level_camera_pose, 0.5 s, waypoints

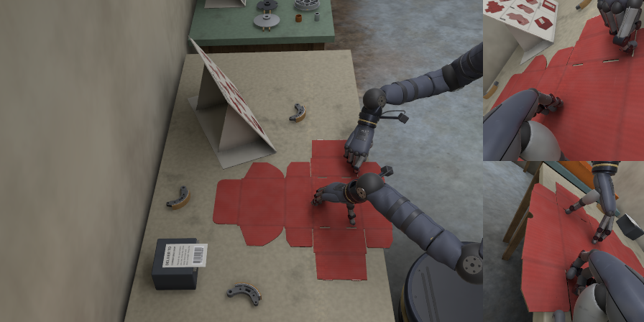R 299 1251 1255, -6 99 -8, -48 -10 -87, 31, tips 15 14 107, 16 78 108, 6 43 74, -10 40 66, -21 39 60. L 201 1236 1068, -3 100 2, 66 3 -75, 96, tips 15 12 123, 21 -106 124, 4 -106 125, -13 -107 122, -28 -104 102. Base. Camera 1251, -5 69 72, 100 7 0
R575813564494599492452490413031t500500500i500500500m500500500r500500500l500500500 L550809517497600502566503425096t500500500i500500500m500500500r500500500l500500500 B500500500

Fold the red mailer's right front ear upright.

R574808561495599491452489413029t501502499l501500499 L550812517500600500566500425096t501498501m500495500
